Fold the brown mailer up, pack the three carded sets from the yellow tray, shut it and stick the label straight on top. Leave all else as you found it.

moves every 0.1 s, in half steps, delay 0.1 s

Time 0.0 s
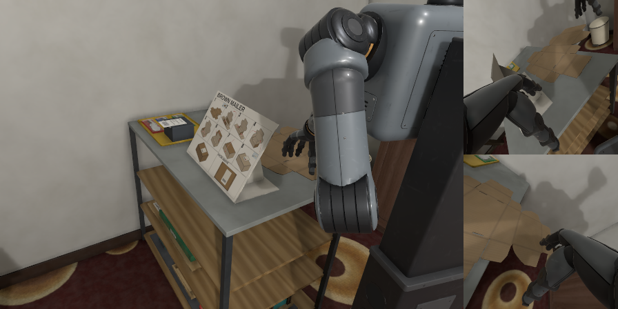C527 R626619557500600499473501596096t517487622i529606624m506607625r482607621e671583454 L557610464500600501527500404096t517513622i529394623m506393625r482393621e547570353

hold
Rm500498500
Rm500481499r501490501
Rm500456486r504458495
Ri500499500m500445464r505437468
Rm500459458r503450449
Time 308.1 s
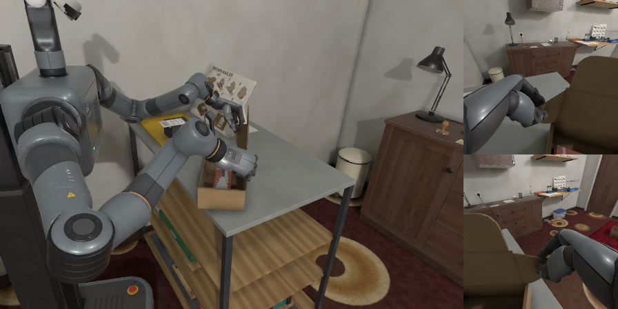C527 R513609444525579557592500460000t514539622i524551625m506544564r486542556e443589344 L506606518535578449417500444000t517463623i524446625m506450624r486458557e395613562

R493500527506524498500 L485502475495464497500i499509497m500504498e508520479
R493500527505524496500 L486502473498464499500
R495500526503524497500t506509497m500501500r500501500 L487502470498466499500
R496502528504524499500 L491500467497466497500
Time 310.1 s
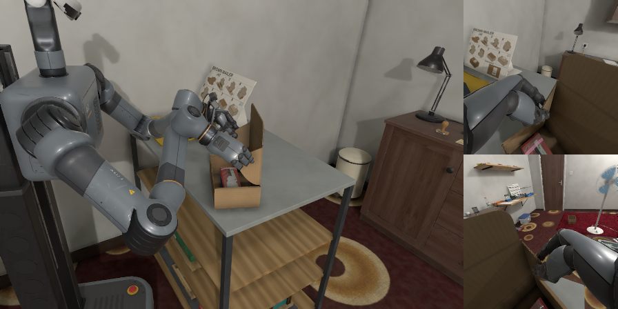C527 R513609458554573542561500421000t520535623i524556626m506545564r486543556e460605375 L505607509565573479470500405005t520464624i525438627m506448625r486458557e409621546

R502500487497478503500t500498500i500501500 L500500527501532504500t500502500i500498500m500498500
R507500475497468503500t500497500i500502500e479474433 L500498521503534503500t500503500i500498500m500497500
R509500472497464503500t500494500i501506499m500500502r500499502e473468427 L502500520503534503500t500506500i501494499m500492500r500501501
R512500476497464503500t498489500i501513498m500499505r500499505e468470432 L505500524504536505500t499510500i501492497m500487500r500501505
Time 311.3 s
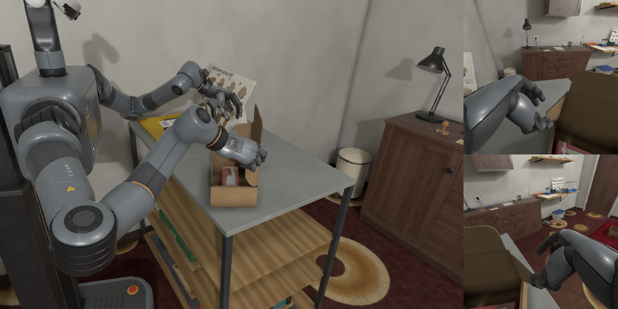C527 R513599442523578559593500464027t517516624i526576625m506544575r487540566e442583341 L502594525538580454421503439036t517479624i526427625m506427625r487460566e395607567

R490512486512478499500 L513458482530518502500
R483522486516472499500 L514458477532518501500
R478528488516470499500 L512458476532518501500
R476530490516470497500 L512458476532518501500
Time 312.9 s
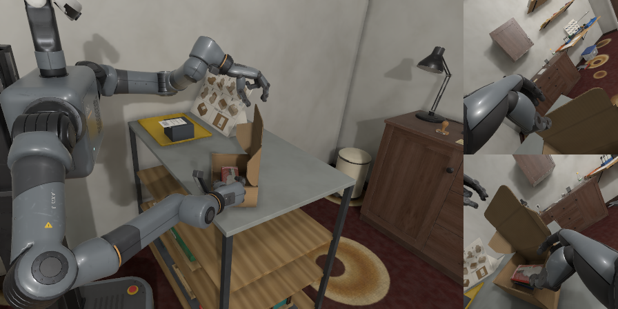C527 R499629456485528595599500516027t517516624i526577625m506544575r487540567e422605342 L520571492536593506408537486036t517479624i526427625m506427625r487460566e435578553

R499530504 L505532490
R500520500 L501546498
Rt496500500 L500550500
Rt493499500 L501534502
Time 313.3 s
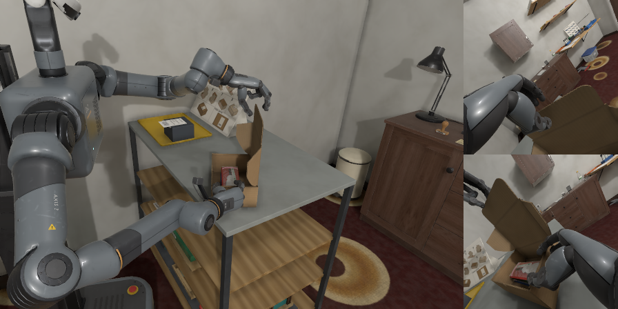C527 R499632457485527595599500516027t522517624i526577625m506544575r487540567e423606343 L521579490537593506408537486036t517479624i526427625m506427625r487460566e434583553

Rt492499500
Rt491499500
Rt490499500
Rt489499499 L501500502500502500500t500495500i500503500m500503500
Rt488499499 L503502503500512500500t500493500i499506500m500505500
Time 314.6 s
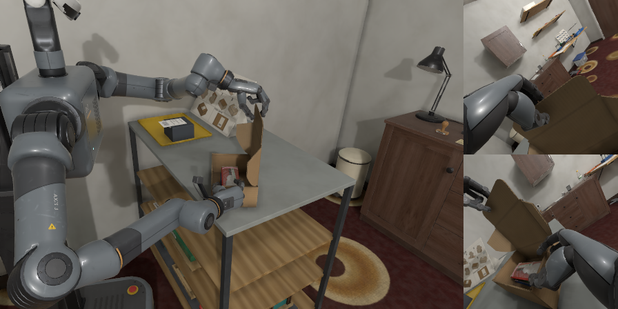C527 R499631457485526595599500516026t519517624i526577625m506544575r487540567e423606342 L521581491538593502407538496016t517469623i525437625m506437624r487460567e430585556

Lt500496500i500505500m500505500
Rt486497498 Lt500496500i500505500m500505500
Lt500496500i500505500m500505500
Rt485497498 Lt500496500i500505500m500505500
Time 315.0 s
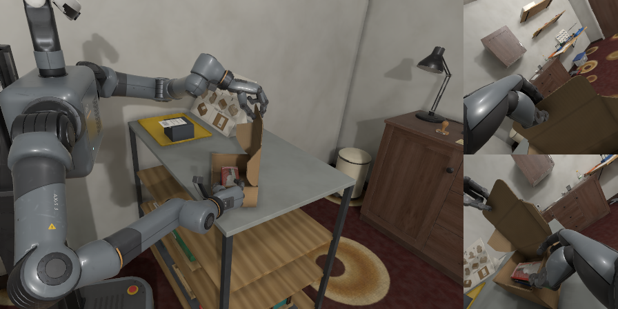C527 R499631457485526595599500516027t518517623i526577625m506544575r487540567e423606343 L521581491538593502407538496005t517464624i524443625m506443625r487460567e430585556

Lt500496500i499505500m500505500
Lt500499500m500503500
Rt485497499 Lt501494498i500503498m500502498r500500499
Lt501488495i500505497m500504497r500500497
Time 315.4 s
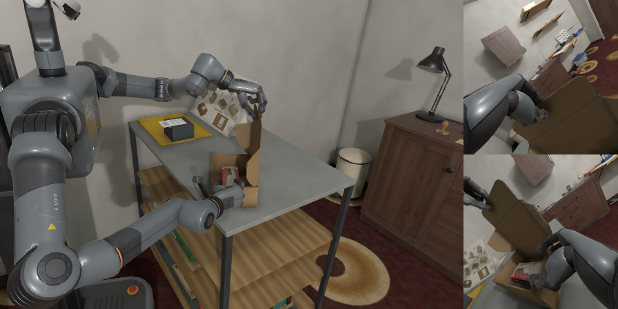C527 R499631457485526595599500516027t517517623i526577625m506544575r487540567e423606343 L521581491538593502407538496001t517463624i524446625m506446625r487460567e430585556

Lt502484494i500506497m500506497
Lm500506497r500500497
Li499508497m500507496r500500497
Lr500500497
Rt485496498 Lm500507497r500500497
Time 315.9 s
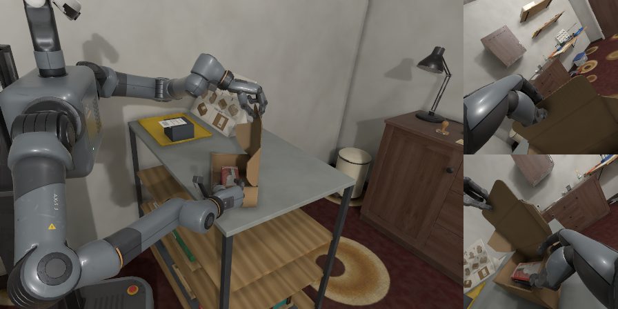C527 R499631457485526595599500516027t517517624i526577625m506544575r487540567e423606342 L521581491537593502407537496000t517461623i524446624m506446624r487460562e430585556

hold
Lm500506497r500500497
L504500501
L506502500
Lr500499499
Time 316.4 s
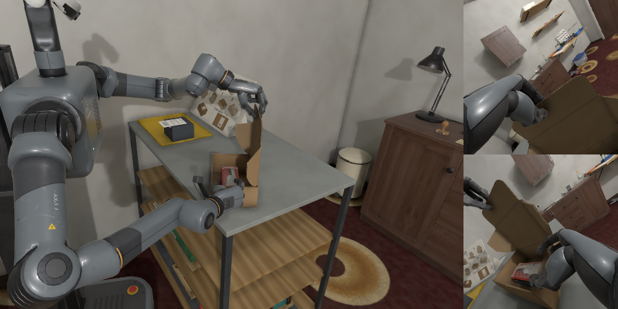C527 R499631457485526595599500516027t517516623i526577625m506544575r487540567e423606343 L521581491537593502407538496000t517461623i524446624m506446624r487460558e430585556

hold
hold
L479504498501500496500r500499499e485502515
Rt485496499 L456506498499500490500
L456508498499500490500
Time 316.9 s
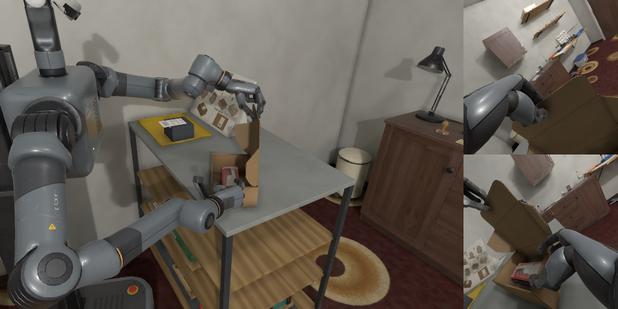C527 R499631457485526595599500516027t517516624i526577625m506544575r487540567e423606343 L517582491541591502409541496000t517461623i524446624m506446624r487458557e427586559

L466510497501500489500
Rt485495498 L475514499501500483500
L479520498501500475500
L483524499502500472500
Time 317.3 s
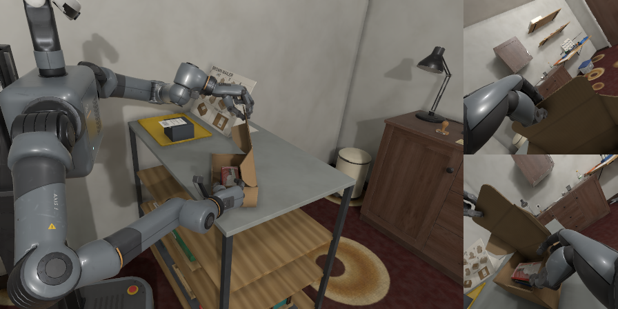C527 R499631457485526595599500516027t517517624i526577625m506544575r487540567e423606343 L510583490554584502416554496000t517461623i524446624m506446624r487458557e421591562

L489528499501500475500
Rt485494498 L494536500500500473500e462532511
L494542500501500468500
Rt485493498 L498550501502500470500t502490497i499510496m500509496r500499500
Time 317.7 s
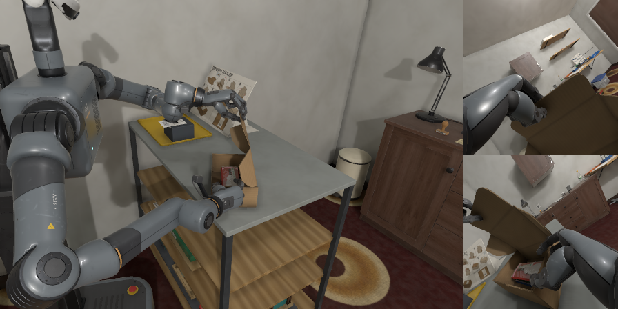C527 R499631457485526595599500516026t516518623i526577625m506544575r487540567e423606343 L506585490573569503431573497000t516457621i524443625m506443625r487458557e413597564

L502556499502500472500
L506562500502500470500
Rt486492498 L506564500502500470500t501493498i499508498m500508497e465534495
Rt486491499 L504570501501500483500t500498499i500503499m500503499
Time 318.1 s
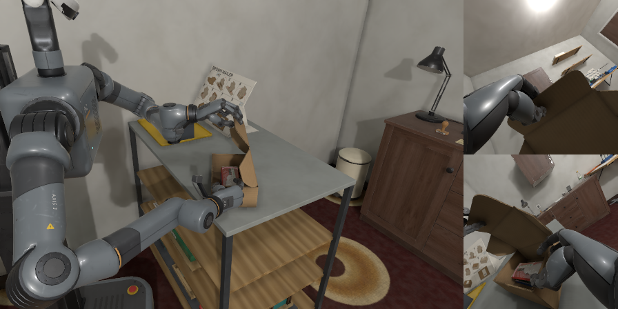C527 R499631457485526595599500516025t516518623i526577625m506544575r487540567e423606343 L504591490588548504452588497000t517455621i525441626m506441626r486457556e405605564

L506568500501502496500t500501500i500501499m500501499
L506550500500502500500t500500499i500500499m500500499
Rt486491498 L508546500501500502500i500503499m500504499
Rt487491498 L513544501501500502500t500498499i500505499m500506499
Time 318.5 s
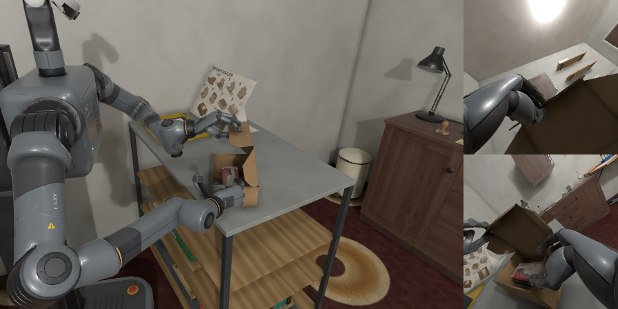C527 R499631457485526595599500516026t516517624i526577625m506544575r487540567e423606343 L504600490590542504458591498011t516461622i525435626m506433627r486457557e401608563

L515544500t501500499i500503498m500505498
L517544501499502504500t501509500i500498498m500502497r500502504
L517546501499502504500t501504500i500505497m500510495r500501505
L517542501499500502500t501509500i500502497m500509495r500501505
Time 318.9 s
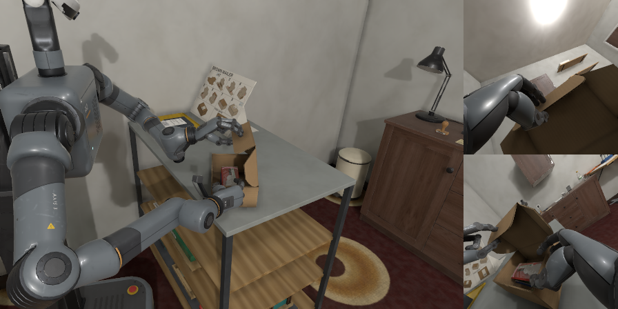C527 R499631457485526595599500516027t516516623i526577625m506544575r487540567e423606343 L505605490591540504460592498025t517470623i526431625m506425627r487459560e401610562

R501520498t487491499 L519536501t501508500m500510495r500501505
L520528503500500500500t500510500i501493500m500500497r500501504e509500495
L517524501t500504500i500495501r500501504
L518524503500500500500t500505500i501492501m500494500
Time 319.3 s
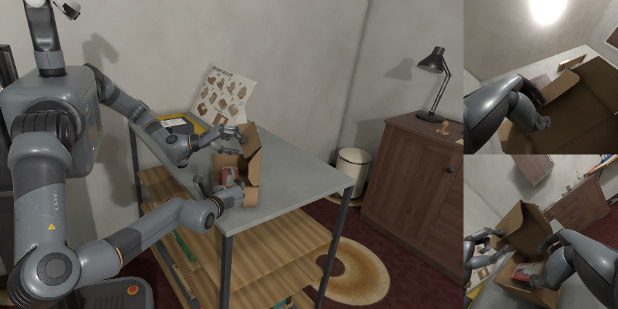C527 R499631457485526595599500516028t517516624i526577625m506544575r487540567e423606343 L508611490592539504461592498032t517478623i526428624m506432622r487460565e402611561

L518522503501500498500m500494501
L519520501t500506500i501494500m500491502
L519518501499500498500m500493502
Rt487491498 L513512502m500495502
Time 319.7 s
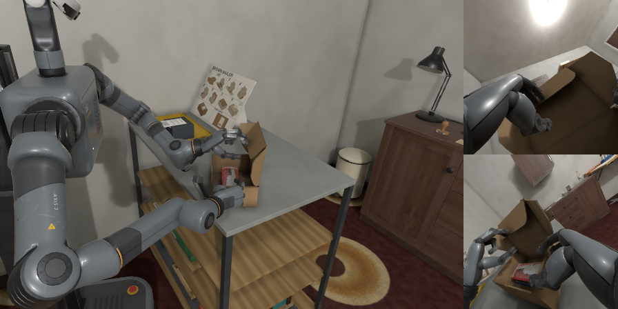C527 R499631457485526595599500516028t517516624i526577625m506544575r487540567e423606343 L511614490593537504463593498046t517484623i527421624m506422624r487460567e403612559

Li500501500
L504502501
hold
R499516498t486492498 L496502501t500504500i500497500m500496500
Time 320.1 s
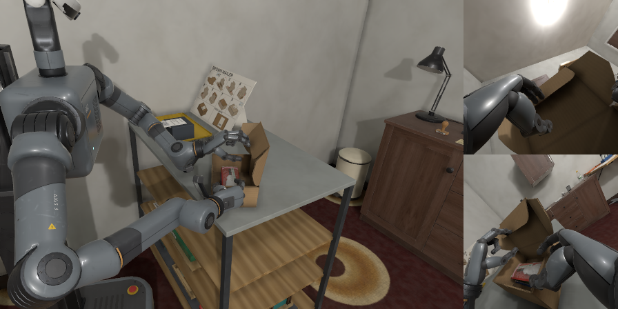C527 R499631457485526595599500516028t517515623i526577625m506544575r487540567e423606343 L511615490593537504463593498048t517485623i526421624m506420625r487460567e403612559

R499500498 L458500500t500509500i501491500m500490500
R498482494493502498500t486489498i500503500 L420498498501500502500t500514501i501486501m500483500e455498524
R497474474482504497500t489483498i501509500 L428494502499500504500t500514500i501487500m500482499e457492525
R497474453470508496500t494479497i502514500 L455488511499500511500t500509500m500487499e469486522
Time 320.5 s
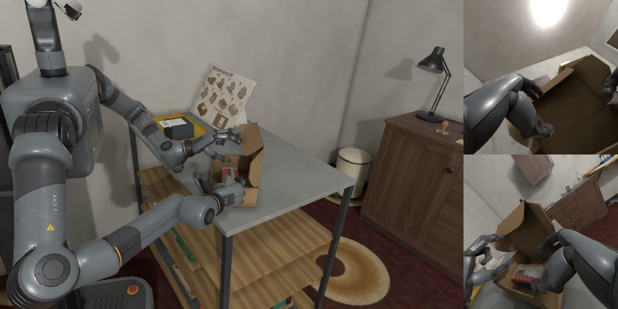C527 R499628455486532594599501514040t505505622i527580625m506544575r487540567e421605341 L499614491592538504462592498077t517498624i528408625m506402625r487460567e396612563

R501474446465510495500t504484499i501515500 L478480523500498523500e474474526
R501474448463510496500t511497502 L489472532499500534500m500499500e478462533
R501472452463508496500t511504503 L492468538498500536500m500503500e485452535
R504470457463508496500t507506502 L493468540498500538500m500505500e490444536
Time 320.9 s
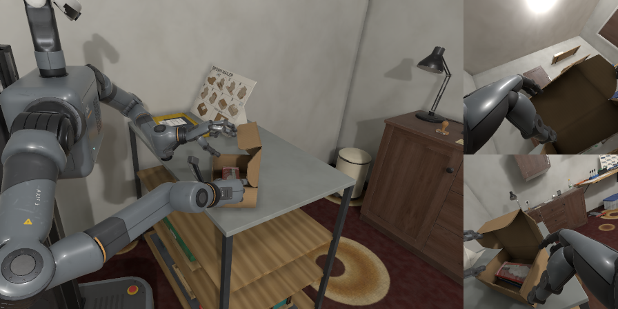C527 R499623443494557582600501506059t513494623i528595625m506544575r487540567e417595335 L495609497582558503442582498085t517502623i528405625m506396624r487460567e391604570

R519454463463506496500 L493468542498500538500m500506500e493436533
R533436470466502497500 L495468539498500538500m500506501e497428532
R545424483468500499500 L497470540498498538500m500505501e500422529
R551420496470498498500t501500500 L497472540498498538500
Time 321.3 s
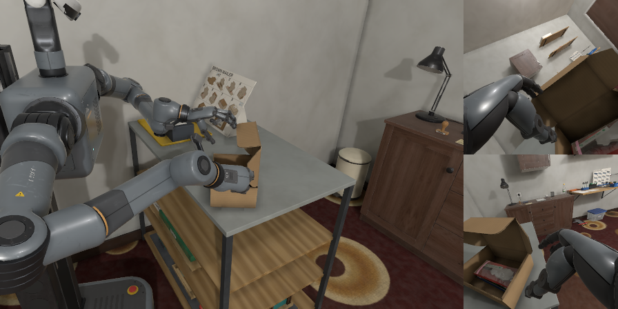C527 R506610435498576565600500504055t516497623i528595625m506544575r487540567e426575332 L493603505562578502422562497082t517502623i528405625m506403624r487460567e390588577

R540444503483490490500 L500474542498500538500
R523472506494480481500 L504476543497500538500
R512488507503474476500 L508480543489502534500
R512492507507472475500 L513484546481504528500
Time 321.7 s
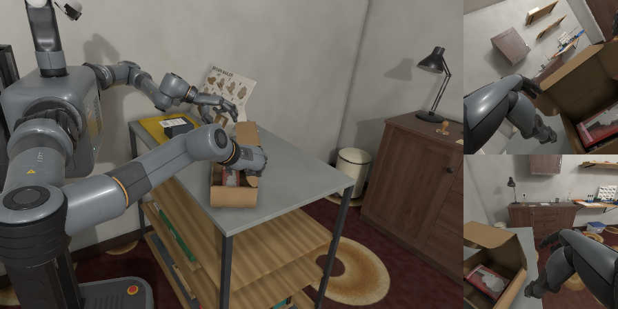C527 R512602436499581559598488517055t517497624i528595625m506544575r487540567e430570334 L493598515538592499408538497081t517502623i528405624m506404625r487460567e388571580

R511494509507472475500 L519488553474504524500
R512496511506472477500 L527492557469504522500
R512496513506472477500 L532496560466504520500
R512496513505472476500 L534496559466504520500
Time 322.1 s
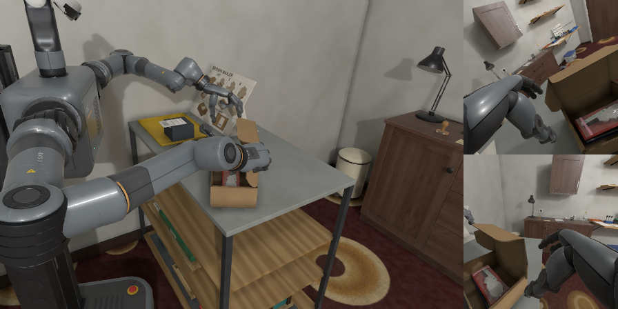C527 R515601439500578563588470536055t517497624i528595625m506544575r487540567e432569334 L498596526522595477402521494081t517502623i528405624m506404625r487460567e384563581

R514498513505472476500 L535496555468506520500
R514498513505474476500 L533498551468506520500
R512496513505472476500 L533500542470506517500
R512496513505470476500 L531502528471508515500
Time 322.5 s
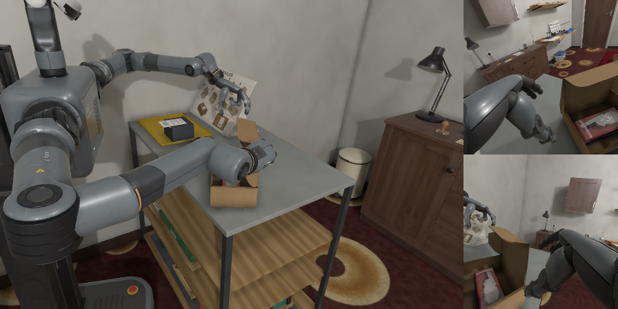C527 R518600442501575566572453552055t517497623i528595625m506544575r487540567e436574336 L505595536507588454400505496081t517502623i528405624m506404625r487460567e390564580

R510496514505470476500 L524502512479516500500
R510498514505472476500 L517500501489524484500
R510496514505472476500 L512502497493528477500
R513496515505472476500 L511504495493528477500
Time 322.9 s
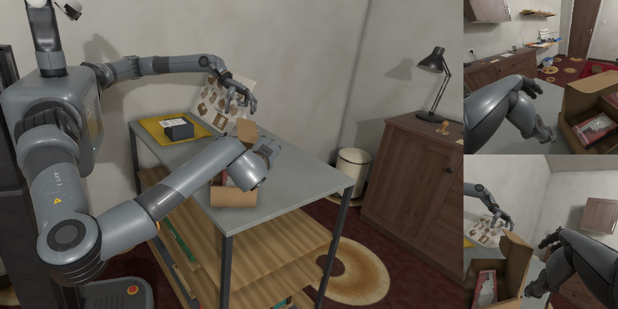C527 R520599445499571570549439563055t517497623i528595625m506544575r487540567e440592344 L509595537504582443402513512081t517502623i528405624m506404625r487460567e395571579

R513498515505472476500 L512504492493528477500
R511498516505472476500 L516504489493528477500
R508500521505476480500 L515502485493528475500
R505502526504482486500 L515504485493528475500
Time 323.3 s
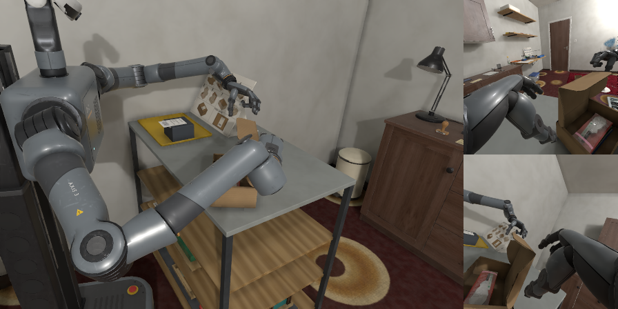C527 R523598449497569573524430567055t517497623i528595625m506544575r487540567e447601354 L513595534506578438410531531081t517502623i528405624m506404625r487460567e400580577

R497508538 L515504485493528477500
R491512548499498498500e511504516 L515502485493528477500
R493510533e506500507 L515502485493528477500
Re502498501 L515502485493528477500
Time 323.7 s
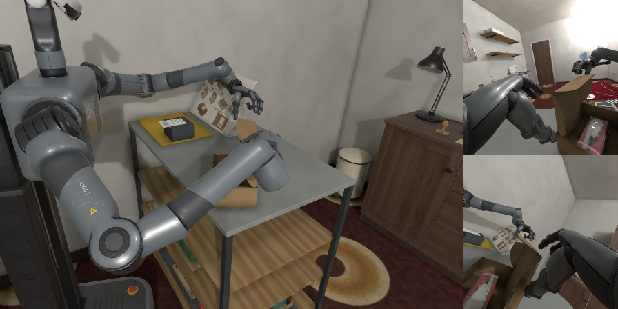C527 R522600457496568573519429568055t517497623i528595625m506544575r487540567e450603358 L516596531505573432426549547081t517502623i528405624m506404625r487460567e409587571

L514502483493530477500
L516502483491528478500
L516502485491528478500
L515504485493528477500
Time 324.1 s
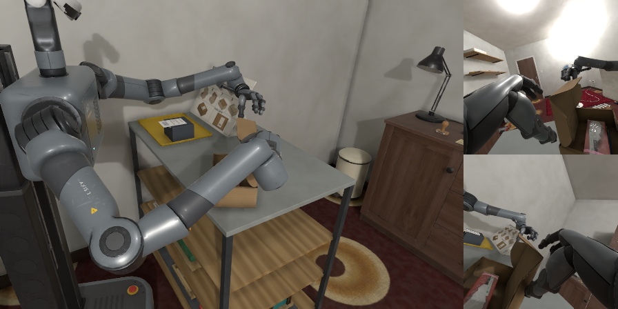C527 R522600457496568573519429568055t517497623i528595625m506544575r487540567e450602358 L519596527503568427448563557081t517502623i528405624m506404625r487460567e421589562

L511504480494524481500
L506506471496518485500
L500510458497510490500
L494514452
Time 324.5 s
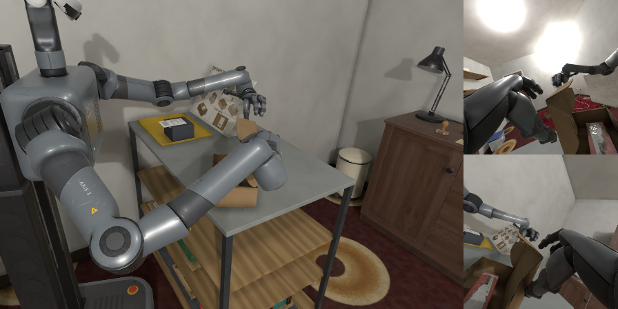C527 R522600457496568573519429568055t517497623i528595625m506544575r487540567e450602358 L521597521500565424464571561081t517502623i528405624m506404625r487460567e429589556

L495510468e489512505
hold
L500498500
hold
